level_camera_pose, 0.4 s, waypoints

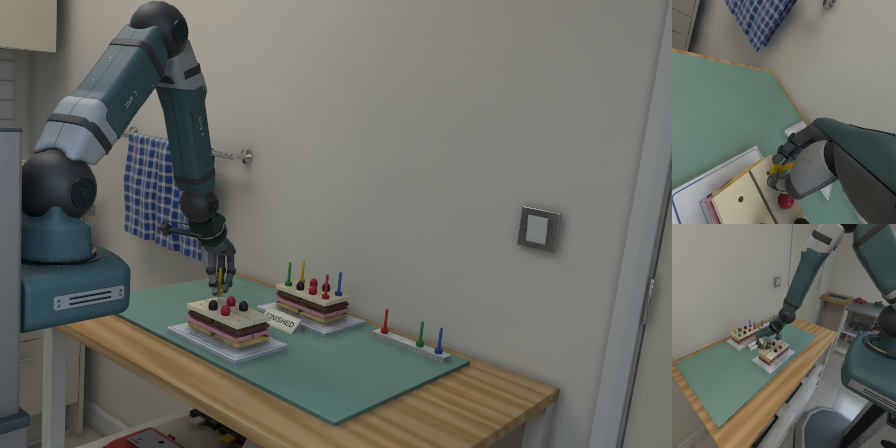R -218 461 1501, 5 100 -1, 35 -1 94, 12, tips 16 33 124, 24 60 125, 6 60 125. Base. Camera 572, 2 19 98, 100 -10 0
R445615625505600499535499594012t500500500i500500500m500500500 B500500500

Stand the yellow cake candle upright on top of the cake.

R445616625505600499535499594000t501504499i500499500m500499500
